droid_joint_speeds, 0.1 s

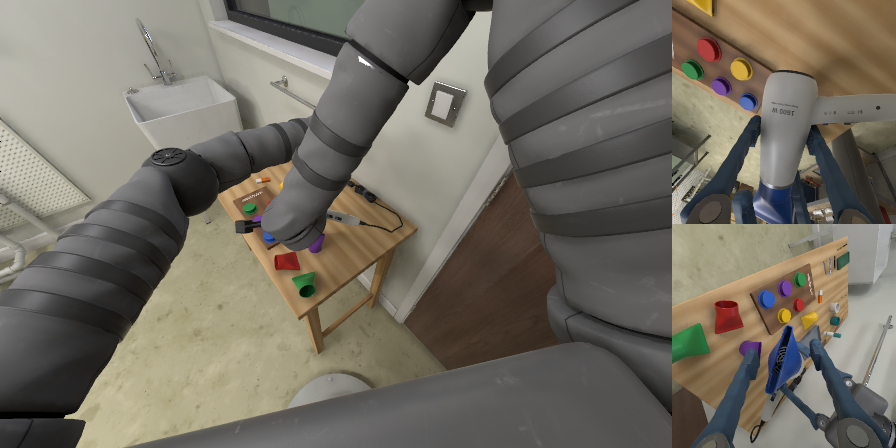R joints 134 -8 -138 123 -141 57 -151, 509 28 205, 69 9 -72, 70 19 69, 80. L joints 89 -7 -98 52 -138 130 -30, 570 -21 159, -10 34 -94, -67 -72 -19, 69. Camera 96 -14 643, 64 -12 -76, -18 -98 0

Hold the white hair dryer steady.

[0.05, 0.04, 0.04, 0.13, -0.13, 0.13, 0.15, 0.35, 0.00, 0.00, 0.00, 0.00, 0.00, 0.00, 0.00, 0.52]
